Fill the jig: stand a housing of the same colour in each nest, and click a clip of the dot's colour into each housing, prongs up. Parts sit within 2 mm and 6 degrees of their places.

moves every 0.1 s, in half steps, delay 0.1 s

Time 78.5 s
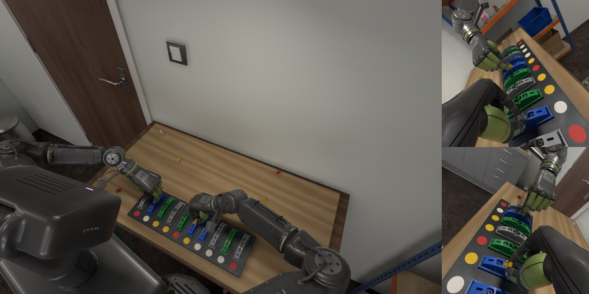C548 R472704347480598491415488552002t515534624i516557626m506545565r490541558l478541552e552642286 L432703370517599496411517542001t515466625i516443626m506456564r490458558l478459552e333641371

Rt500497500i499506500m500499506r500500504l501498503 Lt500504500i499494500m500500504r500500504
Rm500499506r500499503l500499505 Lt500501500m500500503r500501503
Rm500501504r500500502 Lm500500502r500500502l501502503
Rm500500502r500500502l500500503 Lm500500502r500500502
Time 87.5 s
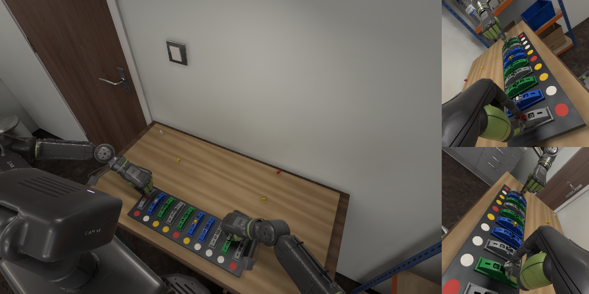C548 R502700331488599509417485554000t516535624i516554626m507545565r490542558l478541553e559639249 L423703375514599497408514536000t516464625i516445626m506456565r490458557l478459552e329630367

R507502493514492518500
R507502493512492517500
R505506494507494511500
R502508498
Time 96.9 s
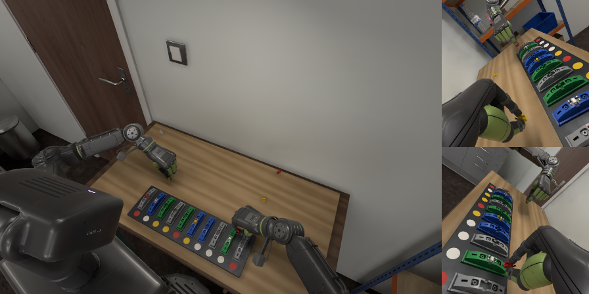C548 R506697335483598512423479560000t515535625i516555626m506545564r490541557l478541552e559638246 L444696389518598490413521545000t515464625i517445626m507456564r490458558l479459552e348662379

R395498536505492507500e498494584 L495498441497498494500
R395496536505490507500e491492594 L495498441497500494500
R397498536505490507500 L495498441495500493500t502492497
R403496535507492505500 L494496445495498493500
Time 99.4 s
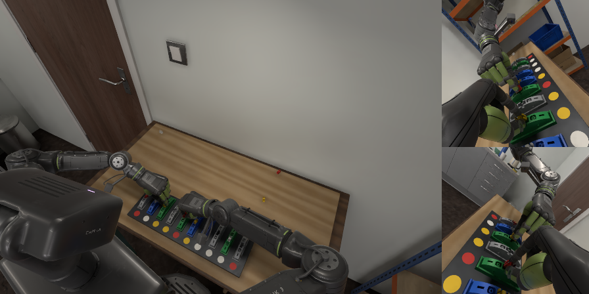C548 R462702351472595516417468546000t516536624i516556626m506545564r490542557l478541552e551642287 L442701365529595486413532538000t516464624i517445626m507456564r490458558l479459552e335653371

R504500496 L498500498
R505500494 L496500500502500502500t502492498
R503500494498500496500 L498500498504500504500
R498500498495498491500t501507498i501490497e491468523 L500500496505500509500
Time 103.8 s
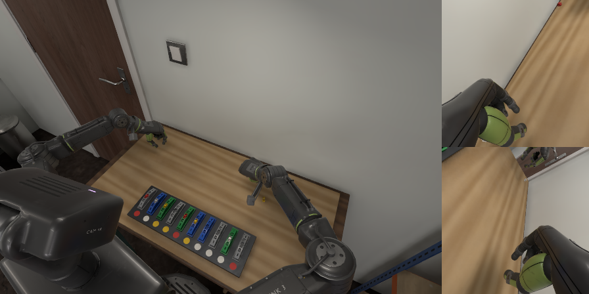C548 R526696389522592532424495565009t515530624i515564625m507543574r490540566l478539560e551632288 L426696438507600503414507449009t515471625i516436625m506456574r490460566l479461559e342654377

R586500544512510487500 L479496596502466502500
R584500544512508487500e485522526 L479498594502466502500e549512528
R580498541511508489500e483520528 L480496590502464502500e551506528
R572500539511510489500 L480498582502466502500e551504526
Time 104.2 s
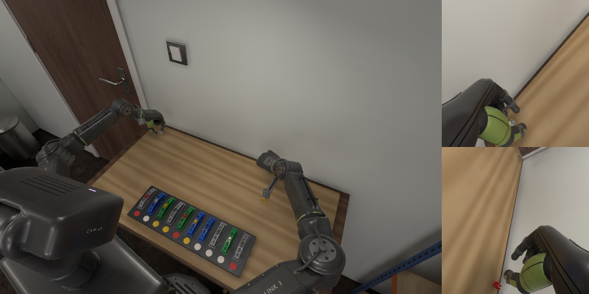C548 R545696399532587537428496570009t515530624i515564625m507543574r490540566l478539560e549638291 L421696460505600503431505428009t515471625i516436625m506456574r490460566l479461559e352658383

R557514529509508491500 L484512565502470502500
R540528519507506493500 L491526545504476502500
R525546509505504494500 L495542526504484502500
R514552504504504496500 L497550512502492500500
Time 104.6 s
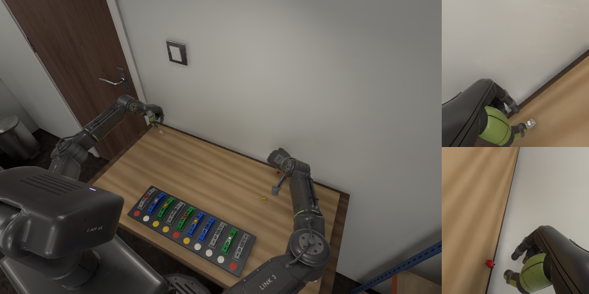C548 R557701406539583540432496573009t515530624i515564625m507543574r490540566l478539560e546644297 L418700473503600504447505415009t515471625i516436625m506456574r490460566l479461559e361660387

R504534500502502498500 L498534504
hold
hold
hold
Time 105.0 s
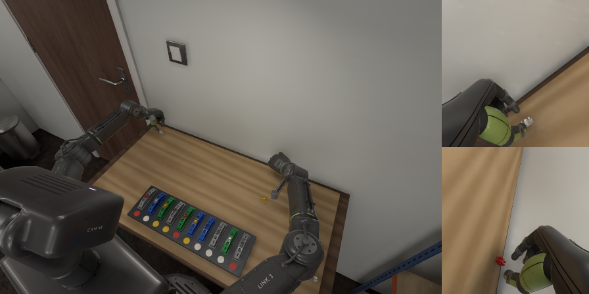C548 R558707407540582541433496574009t515530624i515564625m507543574r490540566l478539560e544649298 L417707475503600504449505414009t515471625i516436625m506456574r490460566l479461559e363663387

hold
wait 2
R496496496
hold
hold
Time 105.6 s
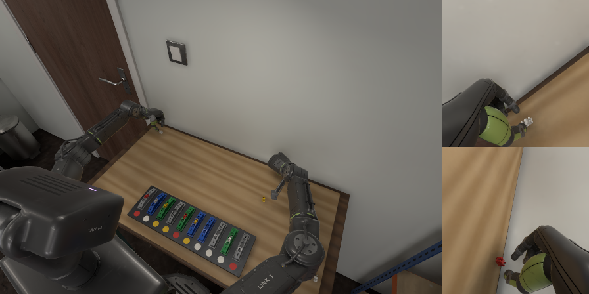C548 R557707407540582541433496574009t515530624i515564625m507543574r490540566l478539560e544649298 L417707475503600504449505414009t515471625i516436625m506456574r490460566l479461559e363662387

hold
R500508504 L500506496
R499516510500498500500 L500514496
R497520508 L500520496
R500518500t500505500i501495500 L500518498t500494500i500504500
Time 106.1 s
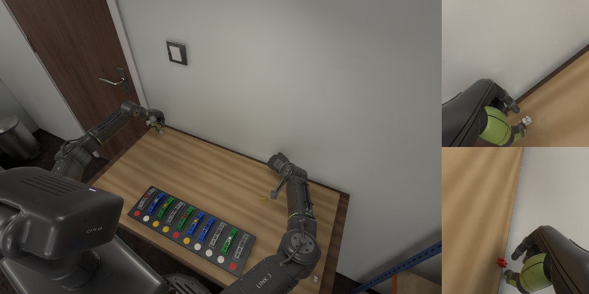C548 R557709408539582541432496573009t515530624i515564625m507543574r490540566l478539560e542651300 L417708474503600505449505414009t515471625i516436625m506456574r490460566l479461559e363663387

R500512496 L500512496
R500504496t500505500i501495500 L500504496t500495500i500504500
Rt500505500i500495500 L500500496t500495500i500505500
Rt500505500i500495500 Lt500495500
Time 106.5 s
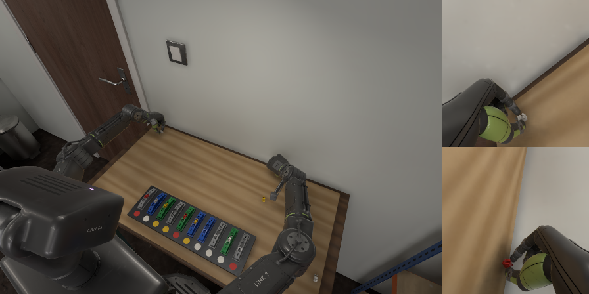C548 R557712409539582541432496573002t515534625i516559625m507543574r490540566l478539560e540654301 L417712474503600504449505414002t515465625i516440625m506456574r490460566l479461559e364664386

R500498498t499505500i500495500 Lt500495500i500505500
Rt500504498i501496498 Lt501497499i501503499m500500499
Rt501507497i501493497m500500497r500500497l501500497 Lt501493497i501508497m500500497r500500497l500500498
R498496496 L500494498i501507497
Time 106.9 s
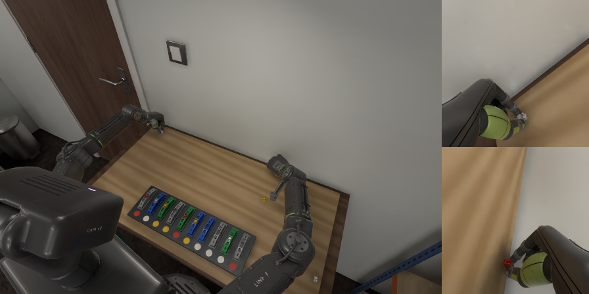C548 R557712409540582541432496573000t515537625i516557626m507543574r490540566l478539560e540654301 L417712474503600505449505414000t515463625i516442626m506456574r490460566l479461559e364664386

R498474496t501509498i501492498m500500497r500500497 L500474498t500491497i501508497m500500497r500500497l501500497
R498450496m500500497r500500497l500500498 L503448494i501508498m500500497r500500497
R494432485502498500500m500500497l500500498e526456483 L508432479500508498500t501491498m500500497l501499498
R487432472504496502500m500500497r500500497l500501498e534452466 L517432460500516498500m500500497r500500497l500500498
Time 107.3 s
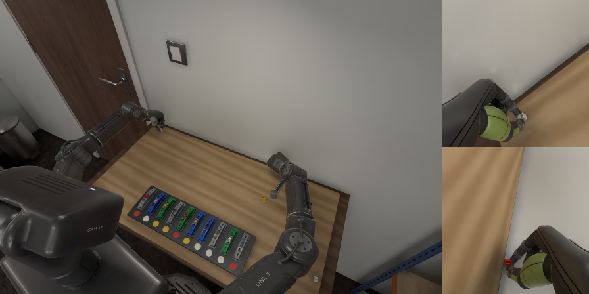C548 R557707409540582541432496573000t515537625i516557626m507543570r490540562l479539556e542651300 L418707474503600504449505414000t515463624i516443625m506456570r490460562l479461556e363663387

R481448458504494504500 L529448437502522496500
R474468447504494504500m500500497r500501498l500501498 L540468418501526494500m500500497r500499497l500500498
R471486440504494504500 L545486409501528494500
R469494440504492504500 L547494407501530494500
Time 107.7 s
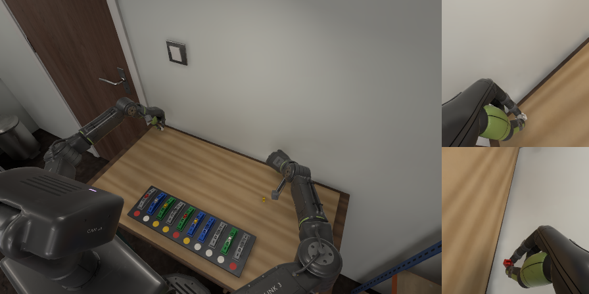C548 R553697401537582545430493571000t515537625i516557626m507544567r490540559l478540554e550642290 L424696462506600505436508423000t515462625i516443626m506456567r490460559l479461554e355660384

R467498438504492504500m500501498r500501499l500501499e523488444 L547498405501530494500m500500498r500499499l500499499e472492485
R467496438504494504500 L545500403499528494500
R469498438504494504500 L545500403499528494500
R469498438503494506500 L547498405501530494500
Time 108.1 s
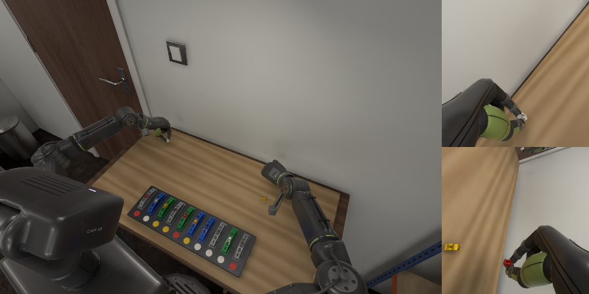C548 R546696387532581549426489567000t515537625i516557626m507545564r490541558l478541552e556638276 L434696441511599504421512439000t515462625i516443626m506456565r490458558l478460553e348658380

R469498438503494506500 L547498405501530494500
R469500438504492504500e510492447 L547498405501528494500
R469500438502492504500e508492449 L545498405501528494500
R469498438502494504500 L545498405501528494500e506512499
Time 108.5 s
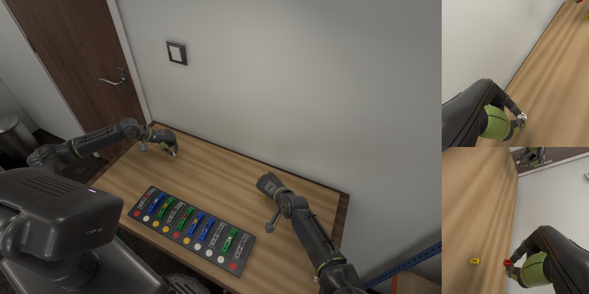C548 R539696374526581552424484563000t515537625i516557626m507545564r490541558l478542552e559637264 L444696421516599502411516458000t515462625i516443626m506456565r490458558l478459552e346659378

R467498438504494504500 L545498407501528494500e512510501
R469496440504494504500 L547498407501530494500
R469502438502494504500 L547500405499530494500
R467498438504492504500 L545496407501528494500
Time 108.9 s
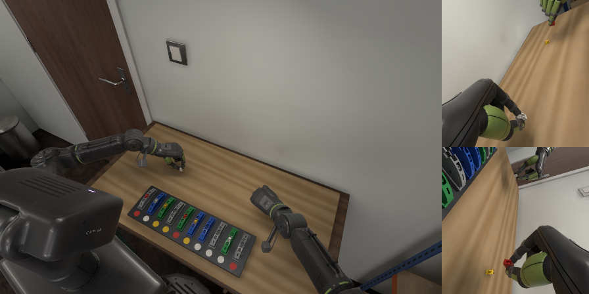C548 R532696361521581555421480559000t515537625i516557626m507545564r490541558l478542552e559636252 L455696400521598499404520479000t515462625i516443626m506456565r490458558l478459552e348663378

R467498438504492504500 L545496409501528494500
R469498440504494504500 L545498407501528494500
R469500440504494504500 L545500407501528494500
R467500440504494504500 L545498407501528494500
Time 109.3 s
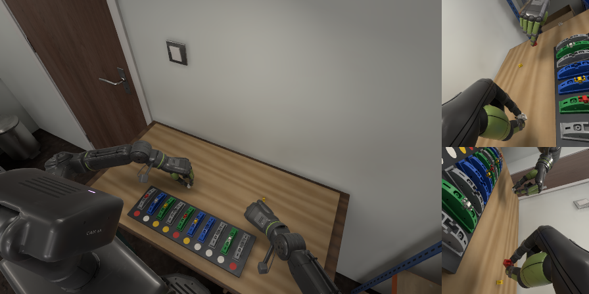C548 R525696348516580558419476554000t515537625i516557626m507545564r490541558l478542552e558639239 L465696379524597495403524500000t515462625i516443626m506456565r490458558l478459552e356670380

R467498440504494504500 L545498409501528492500
R469498440502494504500 L545498409501528492500
R470498442502492502500 L542498414501528494500
R472500448504492502500 L537498422501528494500
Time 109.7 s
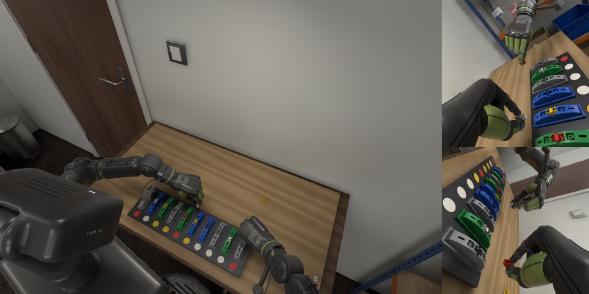C548 R518696334510579561418472550000t515537625i516557626m507545564r490541558l478542552e554640226 L476696359527596491407529521000t515462625i516443626m506456565r490458558l478459552e368678380

R477506459504494504500 L529502439501524494500
R483510470 L519510454500520496500
R490516483500498502500 L511516473500514498500
R493518491500498500500 L506516487500506498500
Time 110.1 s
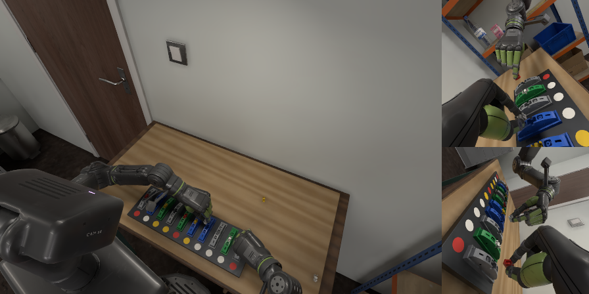C548 R513698325506577563417469546000t515537625i516557626m507545564r490541558l478542552e551641217 L483697344528595486413531538000t515462625i516443626m506456565r490458558l478459552e379683380

R496512498 L501510494
hold
hold
hold
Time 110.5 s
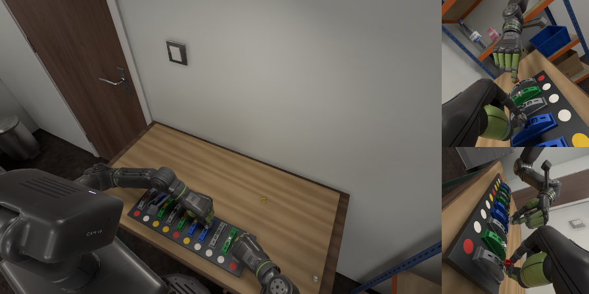C548 R513700324505577563416469545000t515537625i516557626m507545564r490541558l478542552e550641217 L484699342529595486414532541000t515462625i516443626m506456565r490458558l478459552e380685379

L498500502
hold
R496498502
hold
hold
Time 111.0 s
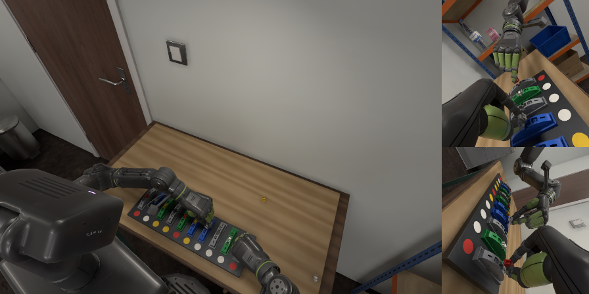C548 R512700324505577563416469545000t515537625i516557626m507545564r490541558l478542552e551641217 L484700343529595486414532541000t515462625i516443626m506456565r490458558l478459552e380685379

hold
R500504502500498504500 L496502502498498498500
R500510504499496508500 L494508501496494496500
R500508504 L496508502
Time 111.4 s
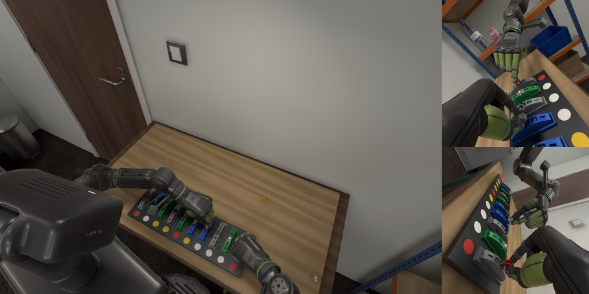C548 R512701324503577563417467544000t515537625i516557626m507545564r490541558l478542552e551642218 L483700343530594485414533539000t515462625i516443626m506456565r490458558l478459552e379685379

R500504500 L498506502498498498500
R500504498 L496504502500500498500
R500502498
R500498498498500498500 L494500501502500502500
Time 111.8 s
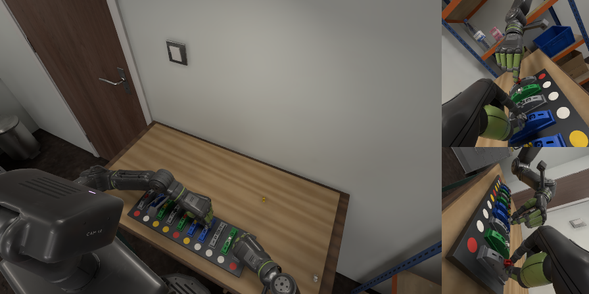C548 R513703325501577563417466544000t515537625i516557626m507545564r490541558l478542552e551643218 L483702343531594485414535538000t515462625i516443626m506456565r490458558l478459552e377686377

R500498498498500496500 L496500502502500504500
R498500500495500491500 L498500500505500509500
R496502502493500487500 L502500498509500513500
R492500503492500483500e513478524 L504500498508500517500
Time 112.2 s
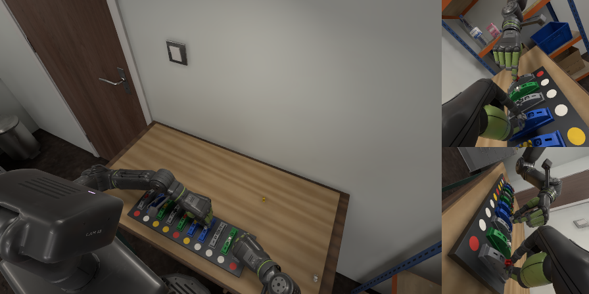C548 R513703324505579561415471544000t515537625i516557626m507545564r490541558l478542552e551642219 L483702343527596488412529539000t515462625i516443626m506456565r490458558l478459552e378685378

R489498505492500483500e515474528 L504500496508500517500
R489496505492498485500 L504498496508500515500
R492498501491498487500 L504498496509500513500
R496498502495500491500 L502498498505500509500
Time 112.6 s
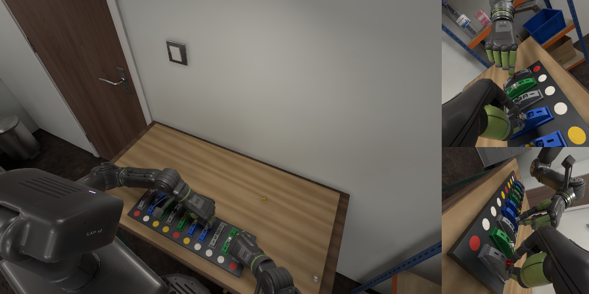C548 R512704325514582556412485545000t515537625i516557626m507545564r490541558l478542552e554638224 L484703343515599494410516540000t515462625i516443626m506456565r490458558l478459552e387684380

R498498502500502496500
hold
R496498500500500500500
hold
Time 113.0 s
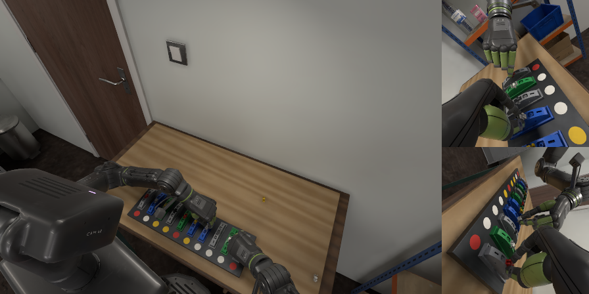C548 R512704325517582555412487546000t515537625i516557626m507545564r490541558l478542552e554639225 L484703343512599495409513540000t515462625i516443626m506456565r490458558l478459552e390683381

R498498500 Lt502492497l500499500
hold
L496500500
hold
